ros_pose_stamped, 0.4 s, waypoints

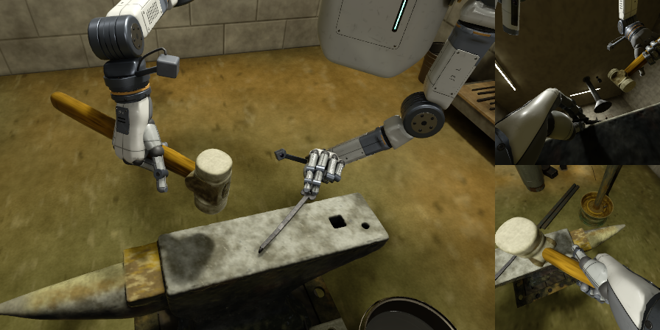R 508 -204 86, -45 33 -83, 88 1 -47, 0, tips 64 97 78, 21 33 77, 5 30 63, -11 29 57, -27 32 62. L 366 19 5, 98 21 -1, 0 -3 -100, 0, tips 15 -40 124, 24 -53 125, 7 -53 125, -10 -43 56, -22 -41 51. Camera 850 93 539, -64 -29 -71, -47 88 6
right_pose: {position: {x: 0.5082, y: -0.2043, z: 0.0858}, orientation: {x: -0.702, y: -0.650, z: 0.055, w: 0.284}}
right_gripper: {position: 0.0000}
right_thumb: {thumb_x: 0.0637, thumb_y: 0.0967, thumb_z: 0.0785}
right_index: {index_x: 0.0214, index_y: 0.0335, index_z: 0.0768}
right_middle: {middle_x: 0.0052, middle_y: 0.0303, middle_z: 0.0632}
right_ring: {ring_x: -0.0111, ring_y: 0.0289, ring_z: 0.0566}
right_little: {little_x: -0.0268, little_y: 0.0323, little_z: 0.0622}
left_pose: {position: {x: 0.3655, y: 0.0186, z: 0.0046}, orientation: {x: -0.558, y: 0.437, z: -0.453, w: 0.540}}
left_gripper: {position: 0.0000}
left_thumb: {thumb_x: 0.0149, thumb_y: -0.0400, thumb_z: 0.1242}
left_index: {index_x: 0.0237, index_y: -0.0529, index_z: 0.1250}
left_middle: {middle_x: 0.0074, middle_y: -0.0533, middle_z: 0.1250}
left_ring: {ring_x: -0.0099, ring_y: -0.0431, ring_z: 0.0557}
left_little: {little_x: -0.0216, little_y: -0.0413, little_z: 0.0508}

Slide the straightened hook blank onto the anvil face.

right_pose: {position: {x: 0.4782, y: -0.1599, z: 0.0882}, orientation: {x: -0.690, y: -0.655, z: 0.018, w: 0.307}}
right_thumb: {thumb_x: 0.0645, thumb_y: 0.0959, thumb_z: 0.0793}
right_index: {index_x: 0.0216, index_y: 0.0307, index_z: 0.0662}
right_middle: {middle_x: 0.0056, middle_y: 0.0335, middle_z: 0.0572}
right_ring: {ring_x: -0.0117, ring_y: 0.0319, ring_z: 0.0500}
right_little: {little_x: -0.0271, little_y: 0.0337, little_z: 0.0587}
left_pose: {position: {x: 0.3649, y: 0.0185, z: 0.0050}, orientation: {x: -0.558, y: 0.437, z: -0.454, w: 0.540}}
left_gripper: {position: 0.0004}
left_thumb: {thumb_x: 0.0167, thumb_y: -0.0571, thumb_z: 0.1178}
left_index: {index_x: 0.0216, index_y: -0.0442, index_z: 0.1213}
left_middle: {middle_x: 0.0059, middle_y: -0.0444, middle_z: 0.1208}
left_ring: {ring_x: -0.0100, ring_y: -0.0433, ring_z: 0.0555}
left_little: {little_x: -0.0213, little_y: -0.0413, little_z: 0.0508}
